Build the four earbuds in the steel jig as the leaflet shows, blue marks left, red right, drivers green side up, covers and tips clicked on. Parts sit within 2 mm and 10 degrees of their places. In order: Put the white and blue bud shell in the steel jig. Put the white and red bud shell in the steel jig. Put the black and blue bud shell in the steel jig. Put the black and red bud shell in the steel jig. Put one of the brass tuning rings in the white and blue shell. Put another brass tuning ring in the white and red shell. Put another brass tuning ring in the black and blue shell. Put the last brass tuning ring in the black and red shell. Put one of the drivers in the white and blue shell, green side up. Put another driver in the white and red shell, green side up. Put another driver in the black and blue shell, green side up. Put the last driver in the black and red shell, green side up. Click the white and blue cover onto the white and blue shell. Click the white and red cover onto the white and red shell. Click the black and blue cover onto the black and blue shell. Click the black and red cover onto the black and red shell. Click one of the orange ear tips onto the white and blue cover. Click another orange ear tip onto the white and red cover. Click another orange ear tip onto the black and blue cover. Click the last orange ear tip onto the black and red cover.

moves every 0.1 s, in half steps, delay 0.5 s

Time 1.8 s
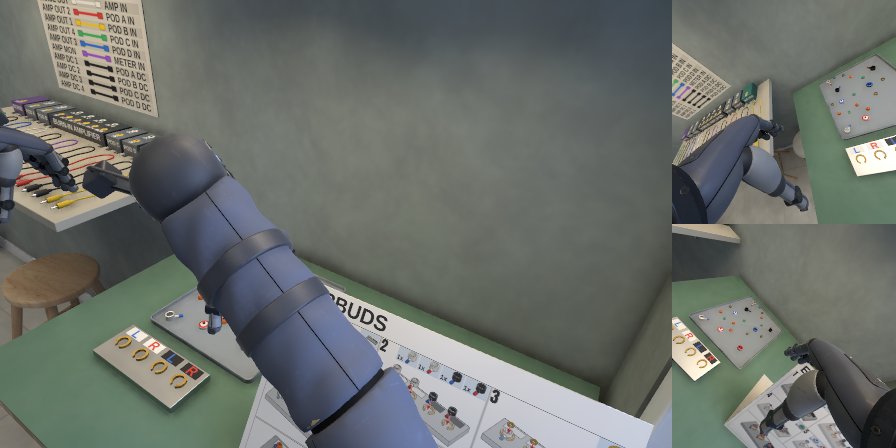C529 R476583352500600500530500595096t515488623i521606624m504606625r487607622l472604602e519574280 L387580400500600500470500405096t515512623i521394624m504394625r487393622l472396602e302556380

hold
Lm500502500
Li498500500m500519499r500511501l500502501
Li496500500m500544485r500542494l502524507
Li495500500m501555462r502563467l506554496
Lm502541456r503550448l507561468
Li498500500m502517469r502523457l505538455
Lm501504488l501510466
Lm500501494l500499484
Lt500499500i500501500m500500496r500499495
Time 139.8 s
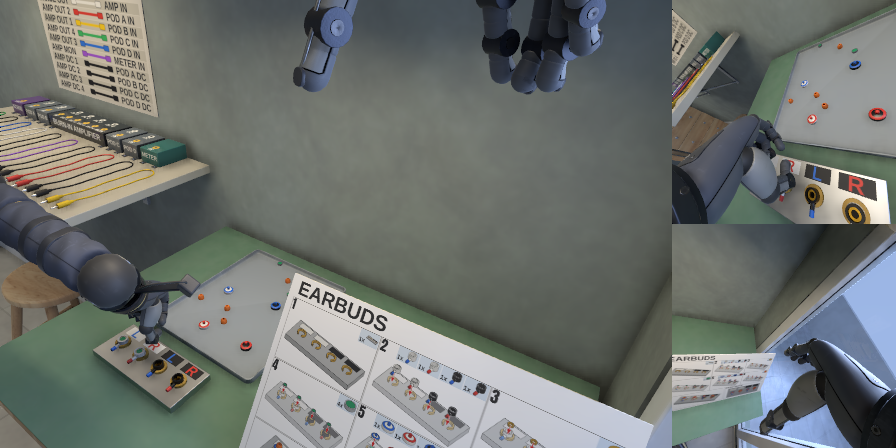C529 R512507306500600500593500537096t515488623i521606624m504606625r487607622l472604602e501490223 L430640394500600500511500401006t517468607i518438608m506456574r490460566l479461559e360579401

L576504562501504497500
L574504563
L574502563502504499500
L576502562
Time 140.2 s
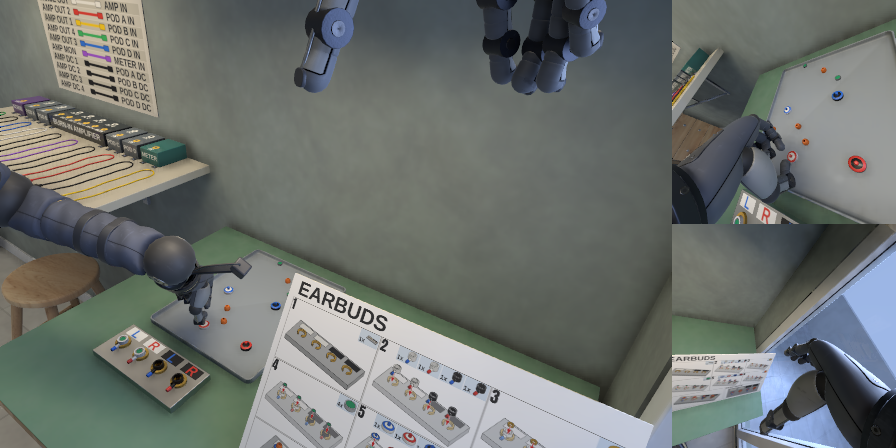C529 R512507306500600500593500537096t515488623i521606624m504606625r487607622l472604602e501490223 L449641409499600499508500400006t517468607i518438608m506456574r490460566l479461559e373582403

L573504561500504500500e570496499
L563508553e563494498
L552510542e552496494
L534512527
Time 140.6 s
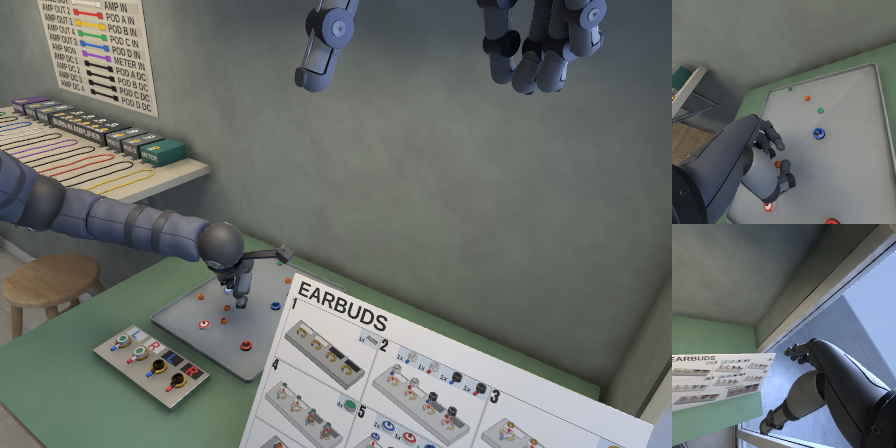C529 R512507306500600500593500537096t515488623i521606624m504606625r487607622l472604602e501490223 L465642423500600500506500400006t517468607i518438608m506456574r490460566l479461559e386584403

L517514514
L505512506
L501506502
hold
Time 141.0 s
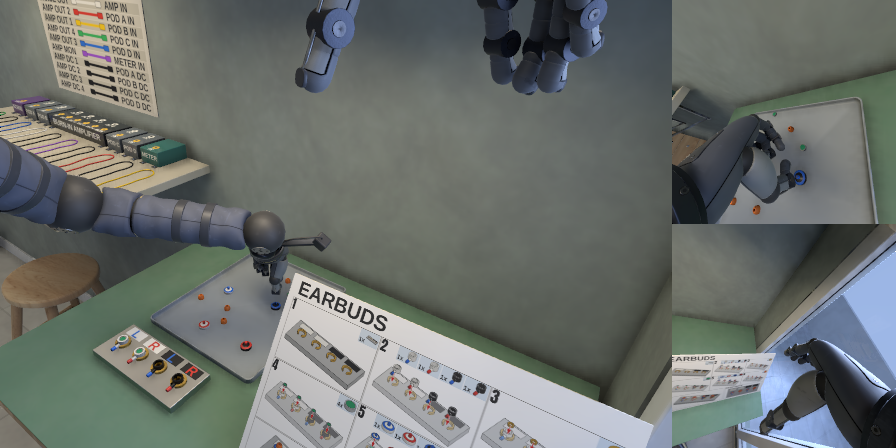C529 R513507306500600500593500537096t515488623i521606624m504606625r487607622l472604602e501490223 L478643433499600499504499400006t517468607i518438608m506456574r490460566l479461559e397583403

hold
hold
L500500500
hold
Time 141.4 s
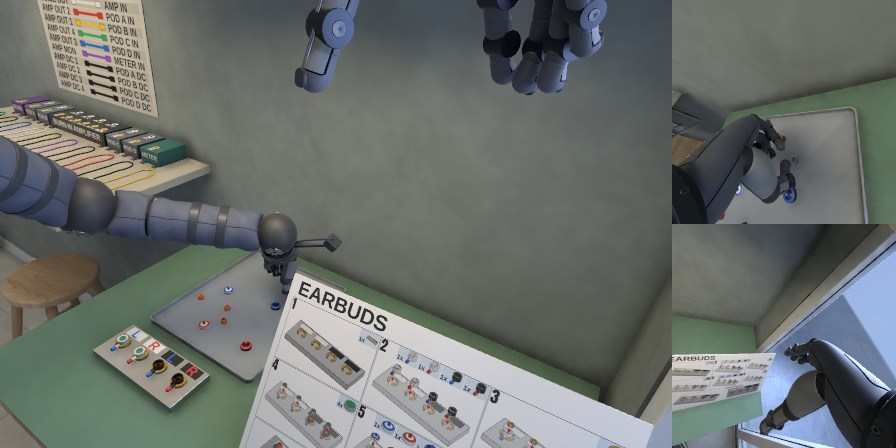C529 R512507306500600500593500537096t515488623i521606624m504606625r487607622l472604602e501490223 L481645436500600499504499400006t517468607i518438608m506456574r490460566l479461559e403583401

hold
L501508497
L500516496502502499500
L499524498
L498526501500500500500
L500522500
L499516498
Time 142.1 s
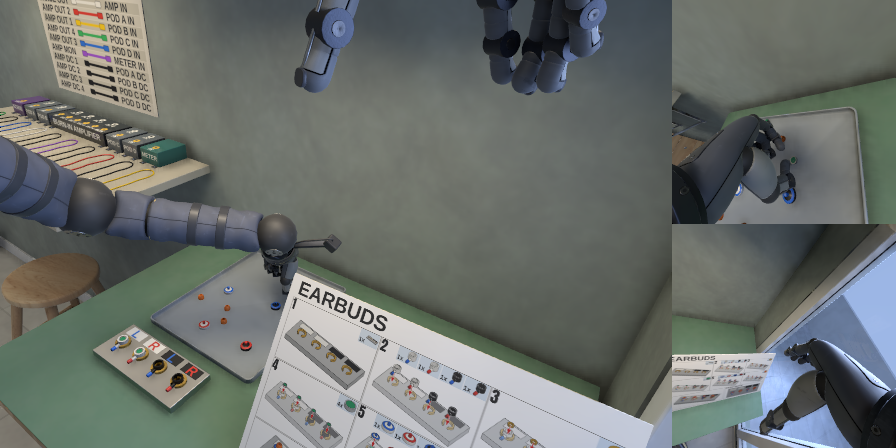C529 R512507306500600500593500537096t515488623i521606624m504606625r487607622l472604602e501490223 L482646436500600500504500400006t517468607i518438608m506456574r490460566l479461559e403583401

L499508498
L500504500
hold
Lt501500500
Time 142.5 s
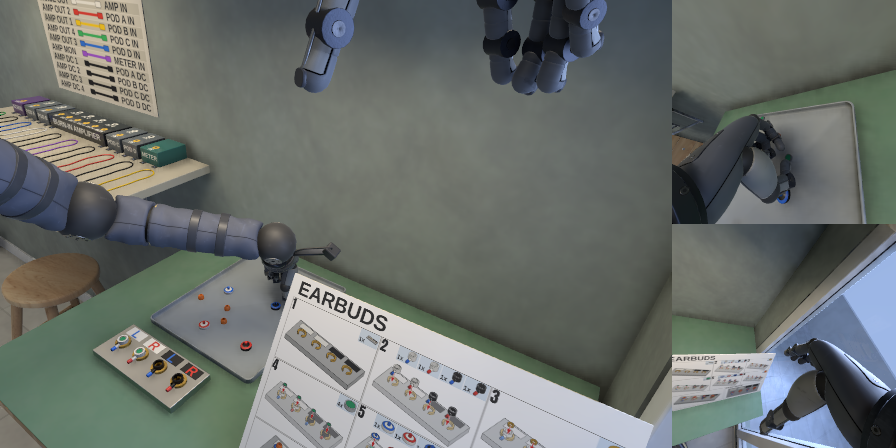C529 R512507306500600500593500537096t515488623i521606624m504606625r487607622l472604602e501490223 L482651436500600500503500400006t517468607i518438608m506456574r490460566l479461559e404585399

hold
hold
L500500500t500495500i500505501
L500496500
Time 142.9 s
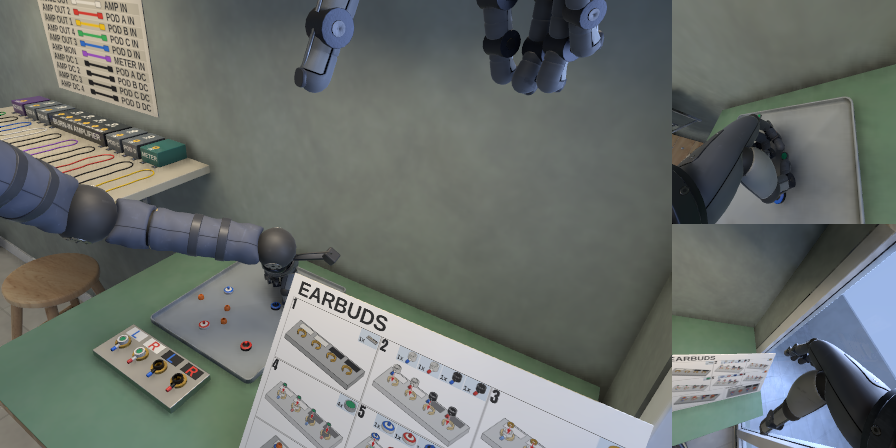C529 R512507306500600500593500537096t515488623i521606624m504606625r487607622l472604602e501490223 L482652436500600500503500400006t517468607i518438608m506456574r490460566l479461559e404585399

hold
Lt500499500i500503500
Lt501501499i501503498m500500499r500500499
Lm500500497r500500497l500500498
Lt500499499i501504498
Lt500498499i500502499m500500497r500500497l500500497
